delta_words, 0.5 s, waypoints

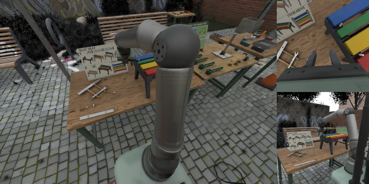R -74 404 630, 4 90 44, 100 -1 -6, 42. Camera 679, 0 75 67, 100 0 0

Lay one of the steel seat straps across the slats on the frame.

R left 86 down 42 near 90 tipnear 9 ccw 37 tipright 2
